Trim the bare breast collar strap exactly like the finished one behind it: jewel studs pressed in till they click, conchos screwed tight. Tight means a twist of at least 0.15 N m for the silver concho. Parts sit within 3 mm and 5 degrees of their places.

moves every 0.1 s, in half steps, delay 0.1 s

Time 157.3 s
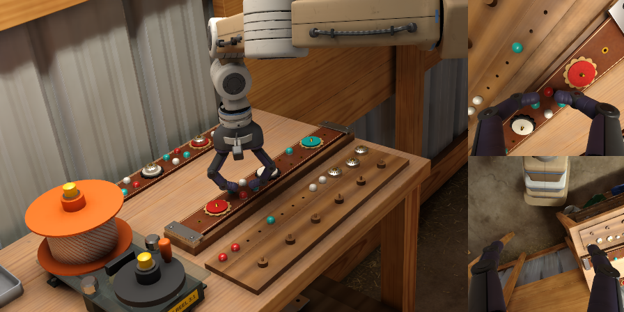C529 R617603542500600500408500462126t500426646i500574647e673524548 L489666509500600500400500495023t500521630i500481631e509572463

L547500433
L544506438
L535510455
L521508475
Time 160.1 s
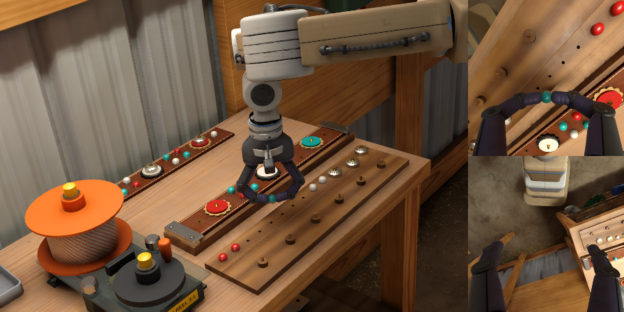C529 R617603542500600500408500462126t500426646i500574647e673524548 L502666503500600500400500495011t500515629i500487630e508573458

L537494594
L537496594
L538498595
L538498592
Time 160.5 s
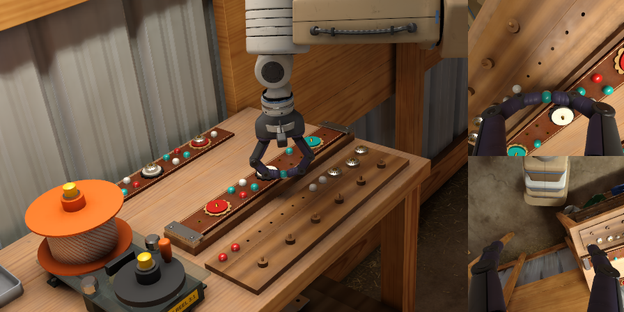C529 R617603542500600500408500462126t500426646i500574647e673524548 L508666522500600499400500495011t500515629i500487630e511572477

L538496595
L536496589
L532502576
L525506553
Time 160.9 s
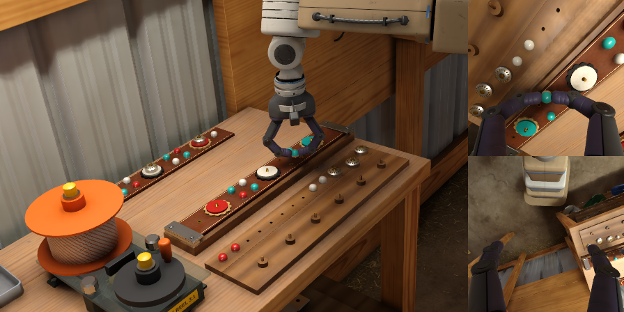C529 R617603542500600500408500462126t500426646i500574647e673524548 L516666541500600499400500495011t500515629i500487630e519573494

L513504529
hold
hold
hold
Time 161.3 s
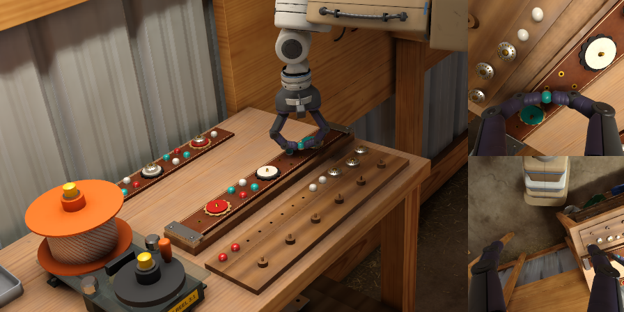C529 R617603542500600500408500462126t500426646i500574647e673524547 L518667546500600499400500495011t500515629i500487630e522574498

L503506497
L502516496
L502518496
L503514497
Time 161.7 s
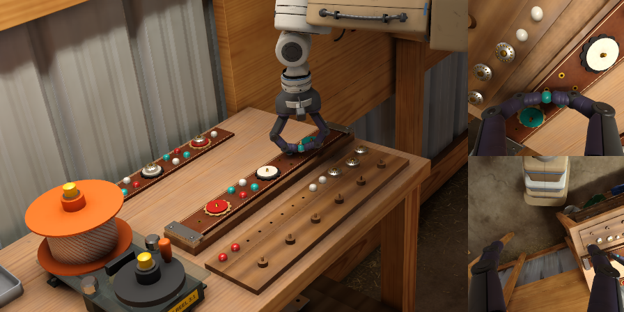C529 R617603542500600500408500462126t500426646i500574647e673524548 L517670546500600500400500495011t500515629i500487630e522576498

L503510497
L503506497
hold
hold
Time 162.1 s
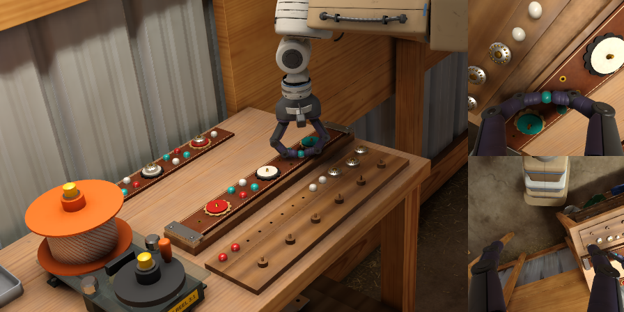C529 R617603542500600500408500462126t500426646i500574647e673524548 L517672546500600500400500496011t500515629i500487630e522577498

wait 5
L502498496t500497499i500505498
Lt500501500i500501500
L503498497t500502500i500498500
L503498497t500504500i500496500
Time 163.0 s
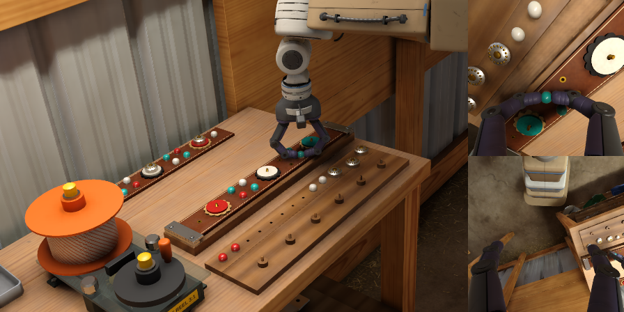C529 R617603542500600500408500462126t500426646i500574647e673524548 L517672546500600500400500495012t500516630i500486631e522577498

hold
L504494499
L504482499i500498500
L504474499t500494500i500505500
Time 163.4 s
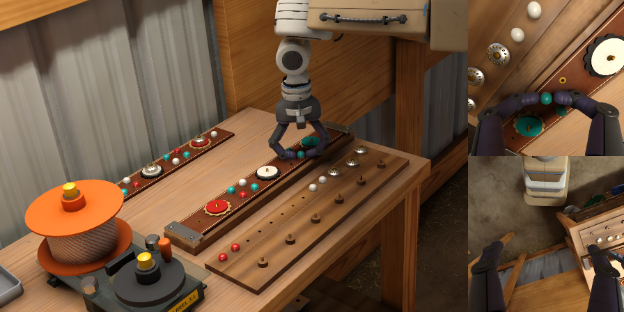C529 R617603542500600500408500462126t500426646i500574647e673524548 L517672546500600500400500495019t500519629i500483631e522577498

L504476499i500505500
L504484499i500505500
Lt500497501i500505500
Lt500498501i500505500
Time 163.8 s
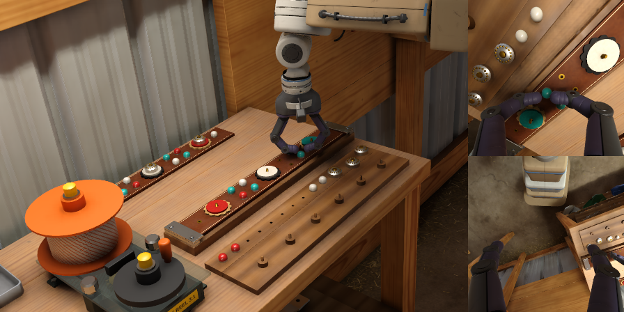C529 R617603542500600500408500462126t500426646i500574647e673524548 L517669546500600500400500495009t500513630i500487631e521575498

Lt500497500i500505500
L504498499t500496500i500505500
L504502499t500496500i500505500
L503504497t500496500
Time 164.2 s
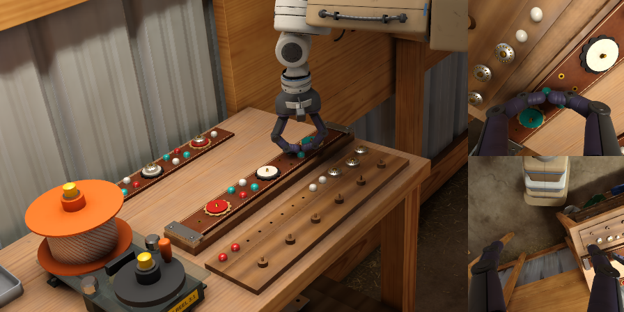C529 R617603542500600500408500462126t500426646i500574647e673524548 L518669546500600500400500495000t500509630i500493631e521576498

L503510497t500500499i500501499
L503520497t500493495i500512492
L503530497t500487491i500521484
L502536496t500483488i500527479
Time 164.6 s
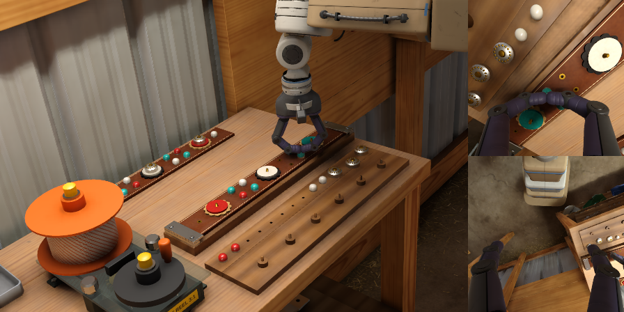C529 R617603542500600500408500462126t500426646i500574647e672524548 L518670546500600500400500495000t500507627i500495628e522577498

L502534496t500483490i500527481
Lt500484492i500526483
Li500526484
hold
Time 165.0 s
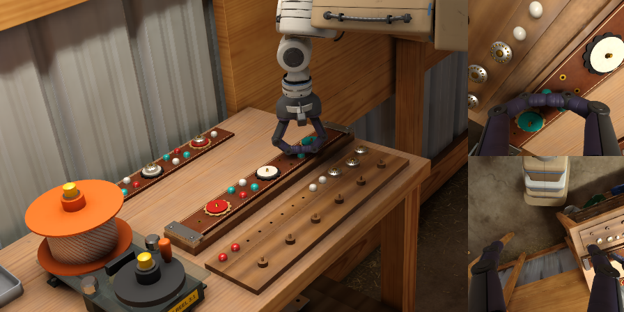C529 R618603541500600500408500462126t500426646i500574647e672524547 L517671546500600501400500495000t500507625i500495626e522577499

L503528494i500525485
L503508494t500491497i500517492
L503486494t500504503i500499501e499486499
L503472489t500514505i500486504e493476493
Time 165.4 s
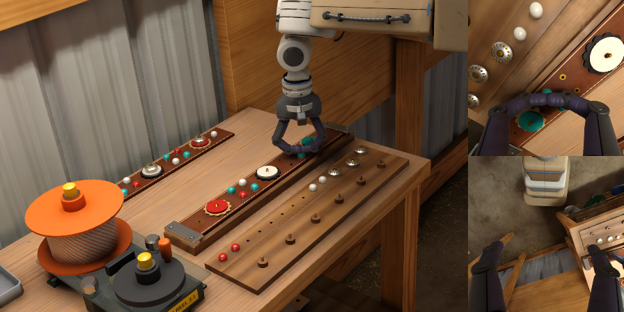C529 R617604542500600500408500462126t500426646i500574647e672524547 L518670546500600500400500496000t500507627i500496627e522576498

L505464479t500514504i500484503
L512472457t500510502
L514486436i500493501
L515494410
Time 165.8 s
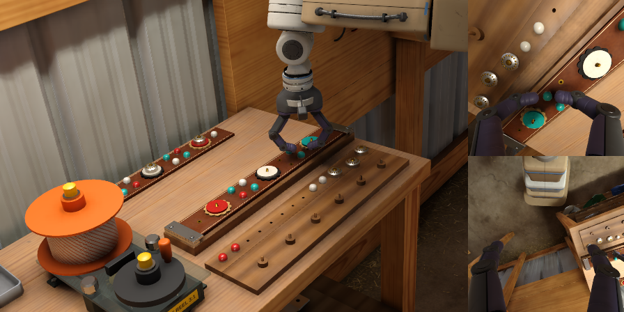C529 R617603542500600500408500462126t500426646i500574647e673524548 L519666539500600500400500495023t500521630i500481630e517573490

L516498396
L514506406
L513512428
L509508462
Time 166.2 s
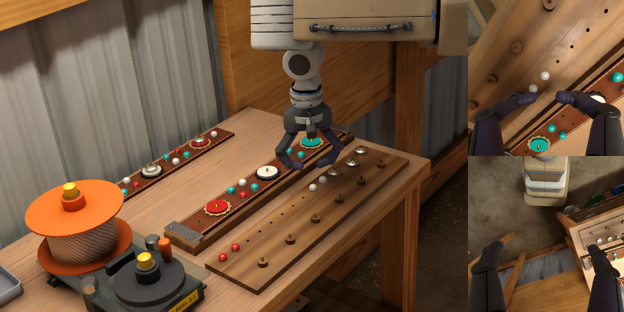C529 R617603541500600500408500462126t500426646i500574647e673524548 L521667521500600500400500495025t500521630i500480630e511574474

L506502486
hold
hold
L501516499
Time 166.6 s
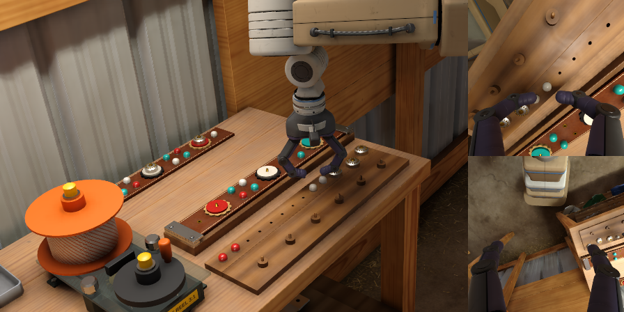C529 R617603542500600500408500462126t500426646i500574647e673524548 L521668519500600500400500495025t500521630i500480630e510574473

L501532499
L504536499
L504528499t500494500i500505500
L503518500
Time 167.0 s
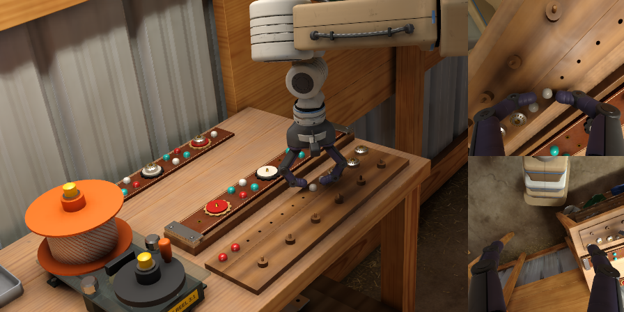C529 R617603542500600500408500462126t500426646i500574647e673524548 L521675519500600500400500495023t500520630i500480630e511577475

L503510500t500495500i500505500
L503504500t500497500i500505500
Lt500503500i500505500
Lt500503500i500505500
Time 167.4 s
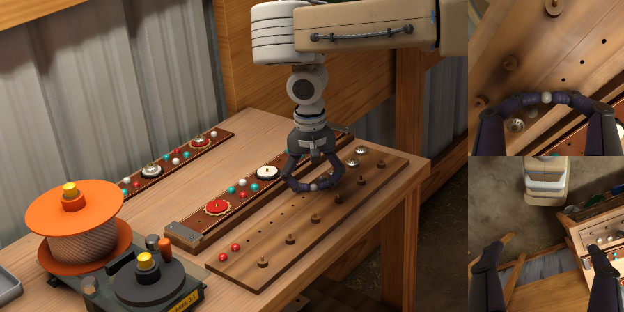C529 R617603542500600500408500462126t500426646i500574647e673524548 L521676519500600500400500495014t500516630i500486631e511578475

Lt500500499i500502499
Lt500496498i500504497
Lt500493497i500507496
hold
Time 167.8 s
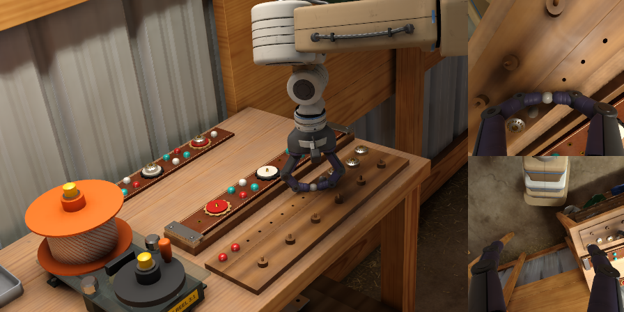C529 R617603542500600500408500462126t500426646i500574647e673524548 L521677520500600500400500495012t500516629i500487629e511578475

L503492497t500494498i500508497
L503482497
L497466497t500494498i500509496
L488450492i500510495e495472486
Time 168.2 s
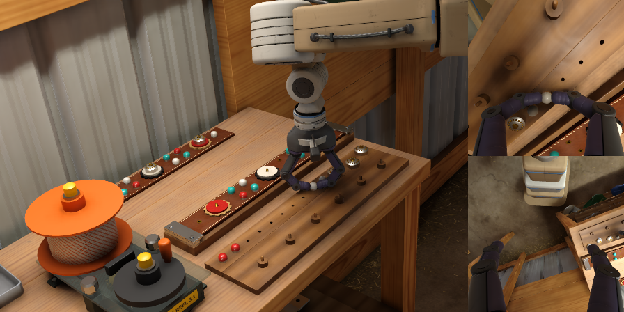C529 R617603542500600500408500462126t500426646i500574647e673524548 L521674519500600500400500495011t500515629i500487630e511577474

L468448483
L447456475
L425476466
L408488459
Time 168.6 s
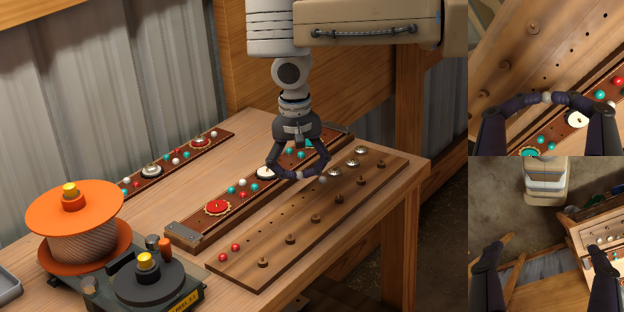C529 R617603542500600500408500462126t500426646i500574647e673524548 L510666515500600500400500495011t500515629i500487630e509573467

L401496455
L401496455
L401498455
L400496453
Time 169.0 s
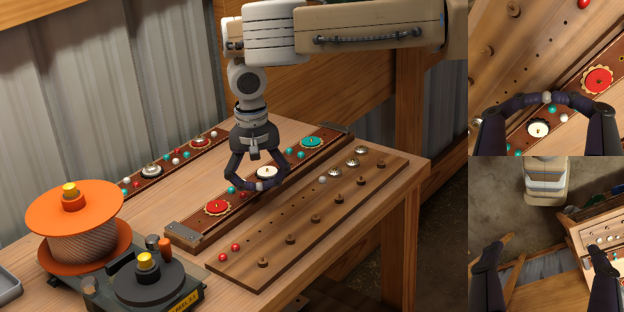C529 R617603542500600500408500462126t500426646i500574647e673524548 L489666506501600500400501495011t500515629i500487630e508573461

L400496453
L401498455
L421502464
L442506475
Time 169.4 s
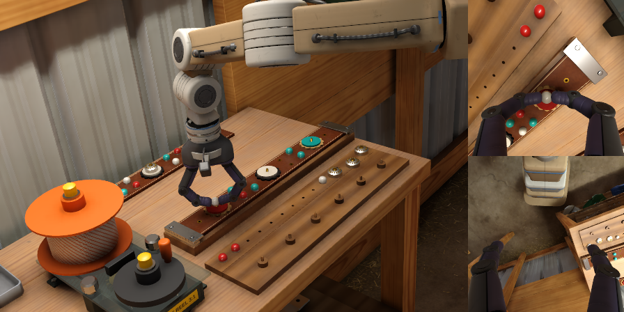C529 R617603542500600500408500462126t500426646i500574647e673524548 L470666497501600500400501495011t500515629i500487630e509575466

L469504487
hold
L503496497
hold
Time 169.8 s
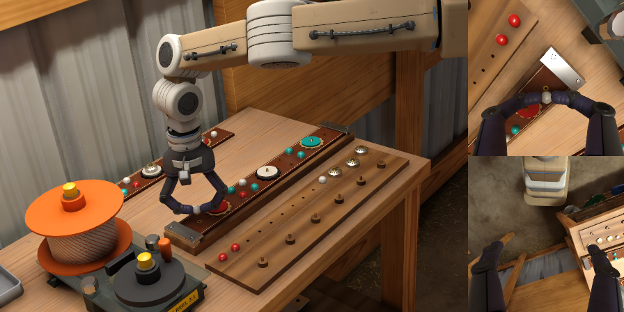C529 R617603542500600500408500462126t500426646i500574647e673524548 L465667496500600500400500496011t500515629i500487630e510577470

hold
hold
L507496499
L508496500
hold
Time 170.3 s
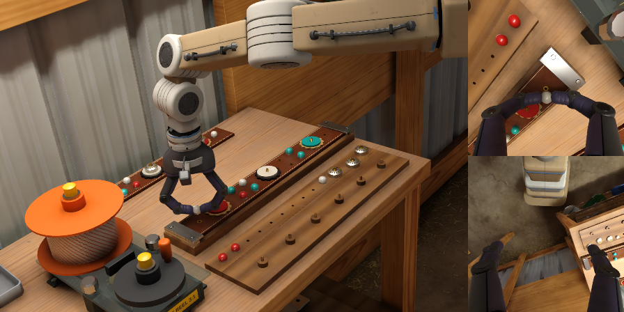C529 R617603542500600500408500462126t500426646i500574647e673524548 L465667496500600500400500495011t500515629i500487630e510577470

hold
hold
L506506497
L506516495
L506518495
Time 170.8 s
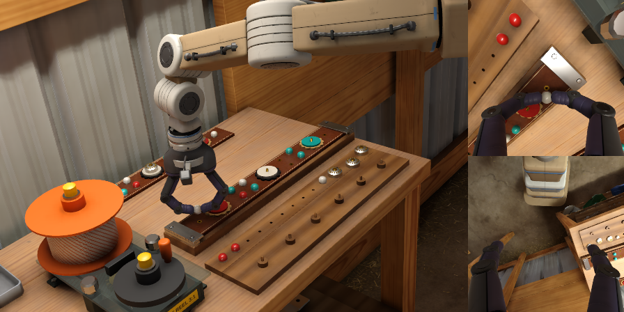C529 R617603542500600500408500462126t500426646i500574647e673524548 L466669496500600500400500496011t500515629i500487630e510578470

L503512497
L504508499
L506506497e502506509
Le500500506
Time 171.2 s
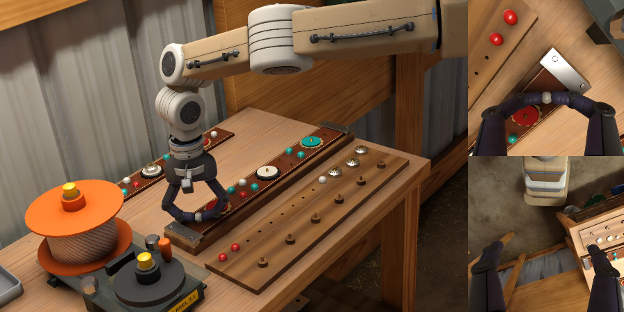C529 R617603542500600500408500462126t500426646i500574647e673524548 L465672496500600500400500495011t500515629i500487630e510579471

hold
hold
hold
L504496499t500497499i500505498
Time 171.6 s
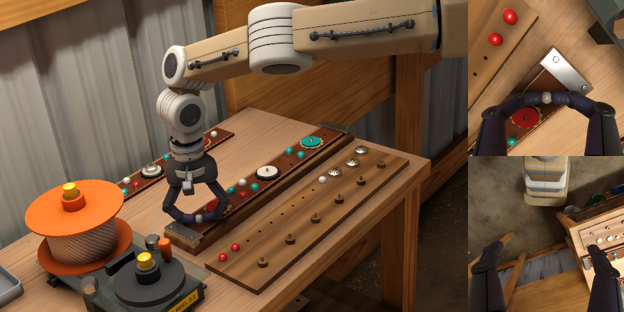C529 R617603542500600500408500462126t500426646i500574647e673524548 L465672496500600500400500495011t500515629i500487630e510579471

L504498499t500500499i500501500
Lt500502500i500498500
Lt500504500i500496500
hold
L506492500
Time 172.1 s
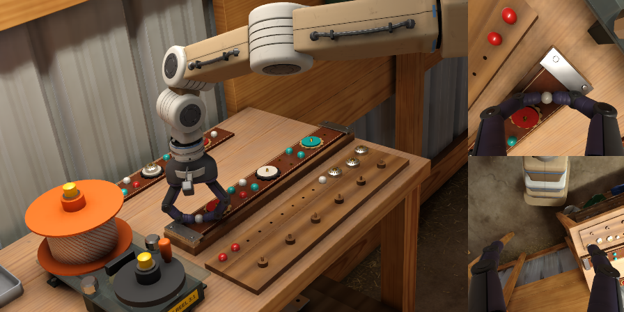C529 R617603542500600500408500462126t500426646i500574647e673524548 L465673496500600500400500495016t500518630i500485630e510579471

L507480499i500498500
L507472499t500493500i500505500
L506476497t500494500i500505500
L506484497
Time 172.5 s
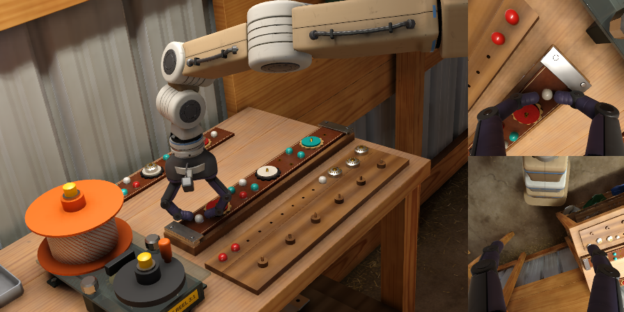C529 R617603542500600500408500462126t500426646i500574647e673524548 L466669496500600500400500495014t500516630i500485630e510577470

Lt500497500i500505500
L504494499i500505500
L504496499t500497500i500505500
L506498497t500497500i500505500
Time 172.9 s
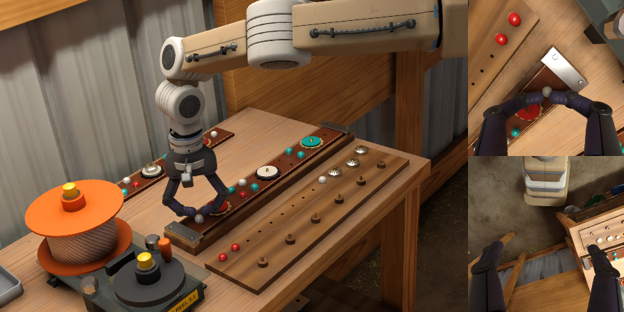C529 R617603542500600500408500462126t500426646i500574647e673524548 L466669496500600500400500495004t500512630i500491631e510576470

L506500497t500496500i500504500
L506504497t500496500i500503500
L504510499t500496500
L504518499t500498498i500506497
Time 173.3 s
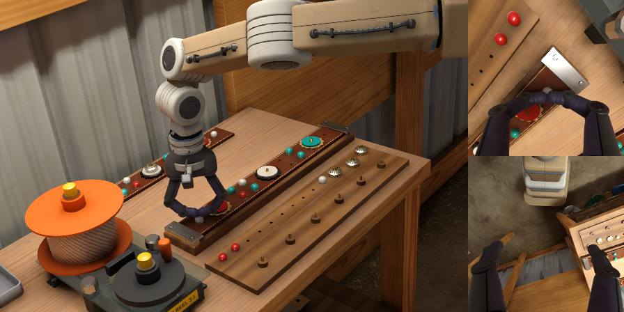C529 R617603542500600500408500462126t500426646i500574647e673524548 L466669496500600500400500495000t500508630i500494631e510577470

L504528496t500491494i500516489
L504536499t500485489i500525481
L504534499t500483490i500526481
Lt500484492i500527483
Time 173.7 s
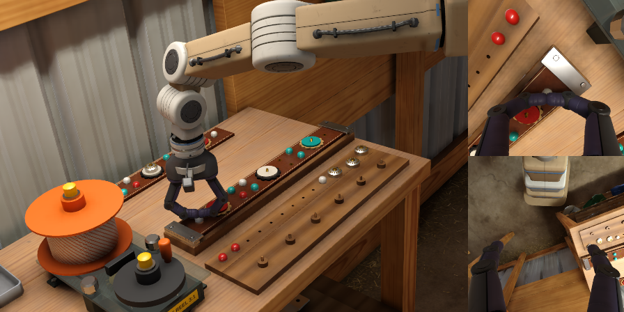C529 R618603542500600500408500462126t500426646i500574647e672524548 L466671496499600500400499495000t500507624i500495625e510579472

Lt500485494i500526485
hold
L504524499i500525486
L504506499t500492498i500517492
L506484497t500504503i500499501
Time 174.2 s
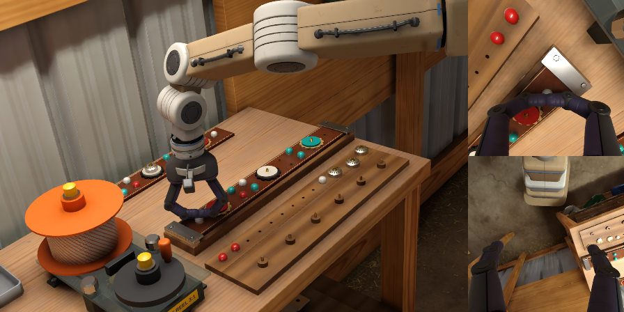C529 R618603542500600500408500462126t500426646i500574647e672524548 L466671496499600500400499495000t500507624i500495625e510579472

L506470495t500513506i500485504
L511462485t500514505i500484503
L518470470t500510502
L527484456t500504500
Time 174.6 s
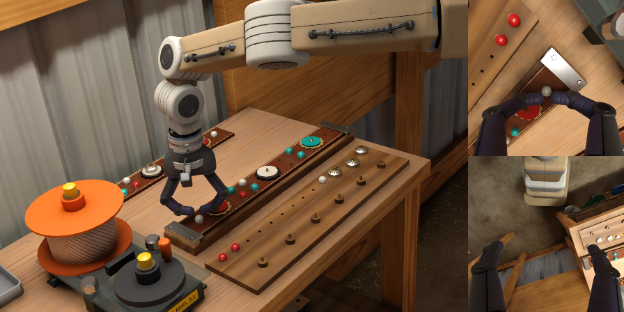C529 R617603542501600500408500462126t500426646i500574647e673524548 L466666494500600500400500496019t500519630i500484630e509574465

L531494442
L536498429
L536498424
L537498425
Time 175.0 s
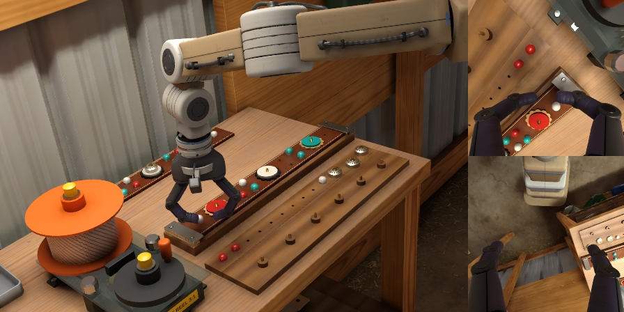C529 R617603542500600500408500462126t500426646i500574647e673524548 L472666482500600500400500495025t500521630i500480630e509574446

L531502439
L525510456
L515508475
hold
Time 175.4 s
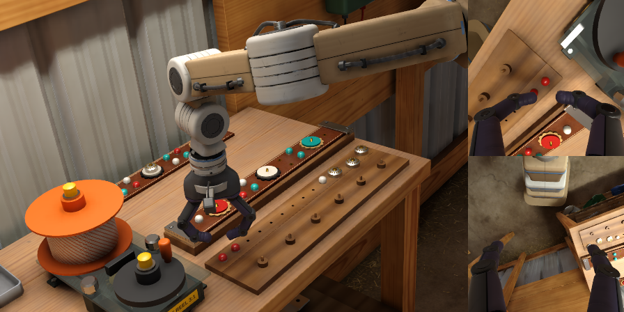C529 R617603542500600500408500462126t500426646i500574647e673524548 L477667471499600500400499495025t500521630i500480630e511575436

hold
hold
hold
hold
L501498499
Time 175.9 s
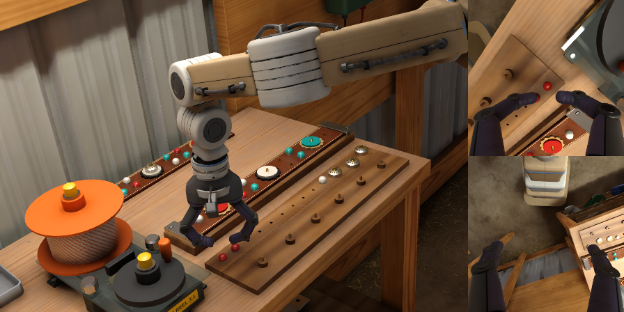C529 R617603542500600500408500462126t500426646i500574647e673524548 L477668471500600500400500495025t500521630i500480630e511575436

hold
L501496499
hold
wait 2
L504516499
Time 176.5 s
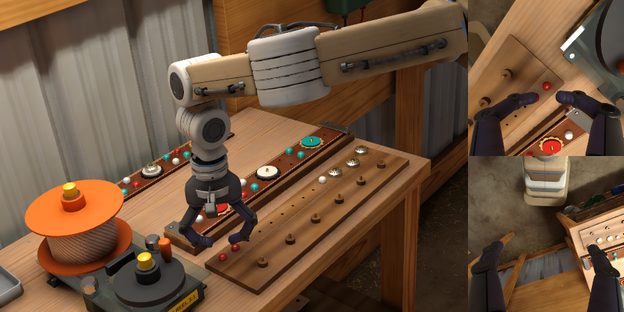C529 R617603542500600500408500462126t500426646i500574647e673524548 L477668471500600500400500495025t500521630i500480630e511575436

L503532500
L501536499
L501526499t500494500i500505500
L503518497
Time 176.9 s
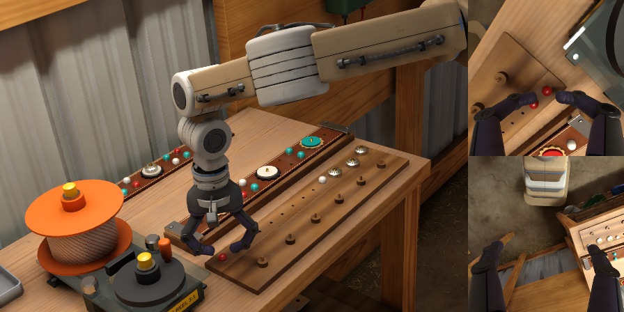C529 R617603542500600500408500462126t500426646i500574647e673524548 L477674471500600499400500495024t500521630i500480630e510576439

L504510499t500495500
L504504499t500497500i500505500
Lt500498500i500505500
Lt500502500i500500501
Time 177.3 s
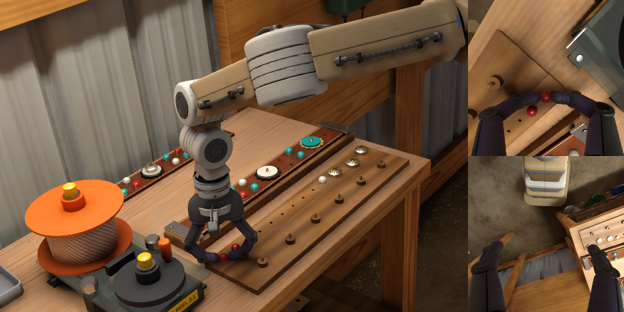C529 R617603542500600500408500462126t500426646i500574647e673524548 L477676471500600500400500495013t500515630i500486631e510576439

Lt500500499i500503498
Lt500497497i500506496
Lt500494497i500508495
hold
L504490499t500494498i500508497
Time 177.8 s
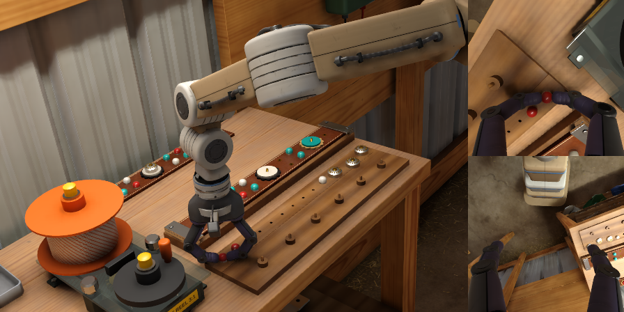C529 R617603542500600500408500462126t500426646i500574647e673524548 L477677471500600500400500495011t500515629i500487629e510576439

L503482500
L505466506500502500500
L509452513500504500500i500510496
L516450532500508500500
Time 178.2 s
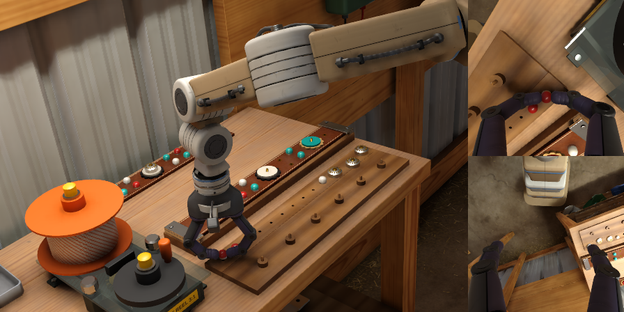C529 R617603542500600500408500462126t500426646i500574647e673524548 L477672471500600500400500496011t500515629i500487630e511575437

L523458552500512500500
L532474576500514500500
L538488592499514499500
L542496600499514499500
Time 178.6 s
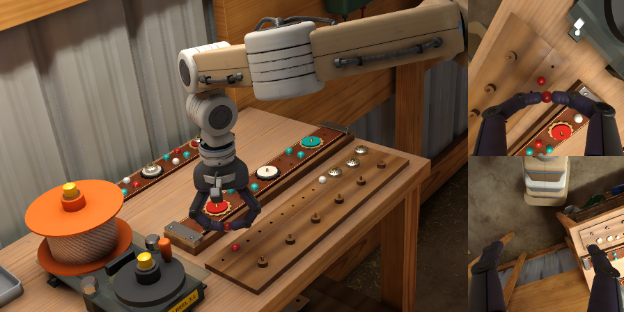C529 R617603542500600500408500462126t500426646i500574647e673524548 L482666484500600500400500505011t500515629i500488630e509574445

L542498600500514500500e492490583
L544496601501514499500e499488588
L542494600501514499500
L542496600501514499500
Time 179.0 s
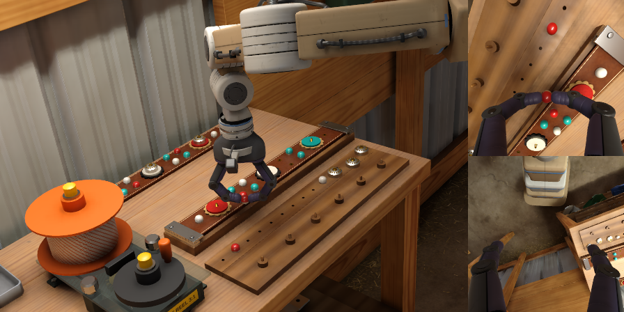C529 R617603542500600500408500462126t500426646i500574647e673524548 L490666504500600499401501514011t500515629i500488630e509572462

L542496597501512501500
L542496597501512501500
L542496600501514501500
L542496602500514500500
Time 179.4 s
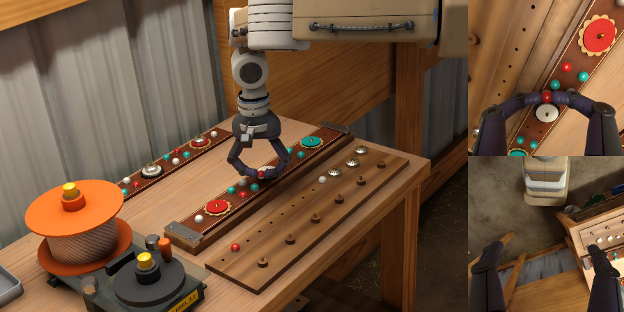C529 R617603542500600500408500462126t500426646i500574647e673524548 L498666525500600500403500523011t500515629i500488630e513572481

L541498595500514500500
L535502579503512500500
L526506555503508500500
L514504528501504501500
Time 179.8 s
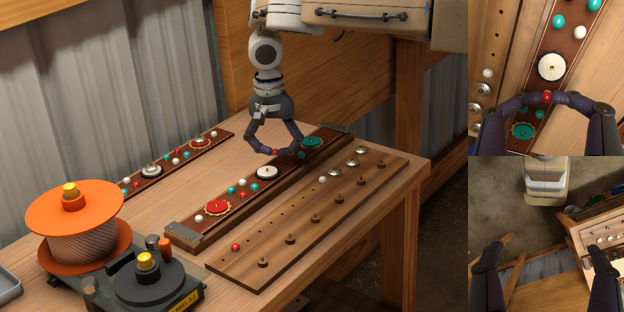C529 R617603542500600500408500462126t500426646i500574647e673524547 L505667543501600500405501532011t500515629i500488630e521574497

hold
hold
hold
hold
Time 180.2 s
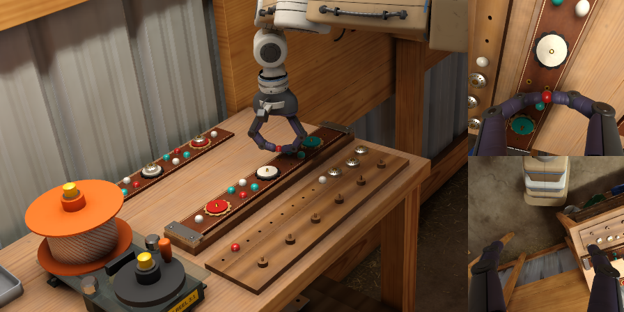C529 R617603542500600500408500462126t500426646i500574647e673524547 L506667545500600500406500533011t500515629i500488630e522575498

hold
L503506497
L503514497
L502518496
L503512497
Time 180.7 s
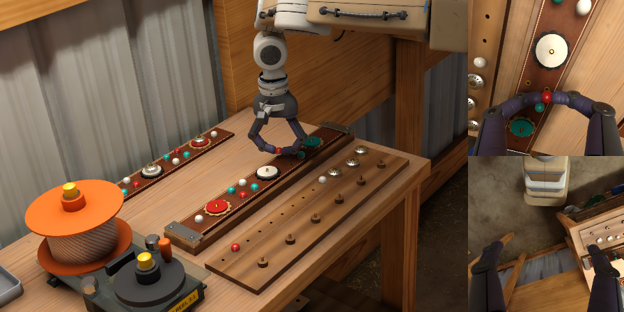C529 R617603542500600500408500462126t500426646i500574647e673524547 L506670545500600500406500533011t500515629i500488630e522576499

L503508497
L504506499
hold
hold
